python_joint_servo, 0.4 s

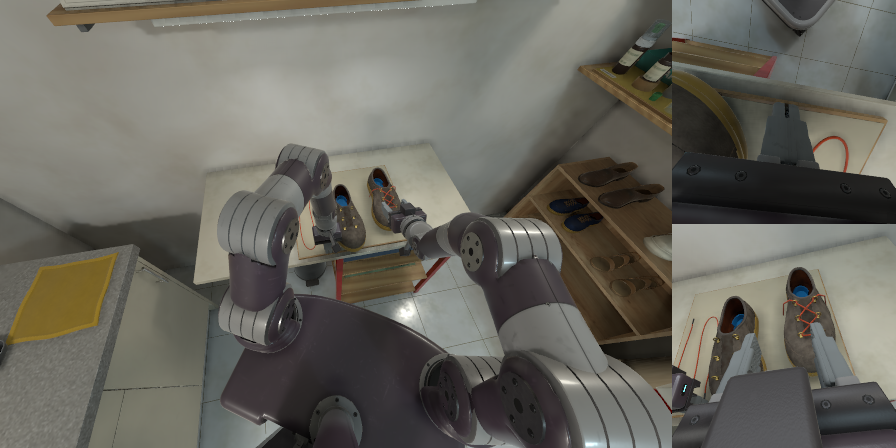R joints -19 0 81 77 -17 -41 8, 512 10 1115, 76 46 -46, 52 -86 -1, 56. L joints 3 32 59 76 9 19 20, 382 193 926, -8 -5 -100, -52 86 0, 2. Torso joints 882. Base. Camera 8 24 1744, 50 18 -84, 34 -94 0
right.servo_j([-0.329, 0.000, 1.413, 1.341, -0.295, -0.722, 0.132])
right.gripper.move(0.056)
left.servo_j([0.045, 0.555, 1.030, 1.318, 0.153, 0.326, 0.351])
left.gripper.move(0.002)
torso.move(0.882)
base.move(0.000, 0.000, 0.000)

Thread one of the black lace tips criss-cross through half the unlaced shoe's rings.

left.servo_j([0.045, 0.522, 1.032, 1.342, 0.137, 0.326, 0.332])
left.gripper.move(0.000)
